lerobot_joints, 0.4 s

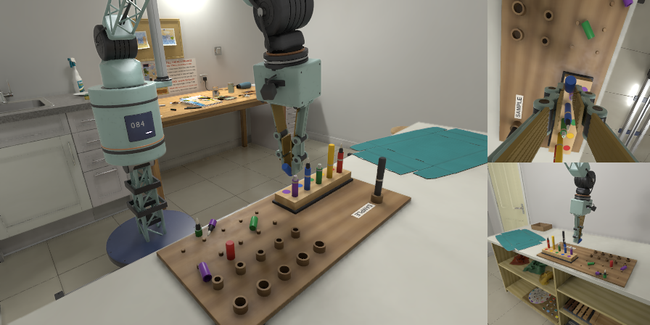R joints 0 57 75 11 51 79, 964 56 157, -4 15 -99, -100 -8 3, 16. Torso joints 227. Base. Camera 1399 -447 440, -72 58 -39, 64 76 -5
{"j1.pos": -0.4, "j2.pos": 57.0, "j3.pos": 74.8, "j4.pos": 11.0, "j5.pos": 51.2, "j6.pos": 78.9, "grip.pos": 9, "t1.pos": 227.5, "forward.pos": 0.0, "left.pos": 0.0, "turn_left.pos": 0.0}

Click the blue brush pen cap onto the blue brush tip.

{"j1.pos": -9.1, "j2.pos": 55.6, "j3.pos": 75.1, "j4.pos": -12.5, "j5.pos": 52.6, "j6.pos": 104.4, "grip.pos": 0, "t1.pos": 227.4, "forward.pos": 0.0, "left.pos": -0.1, "turn_left.pos": 0.0}
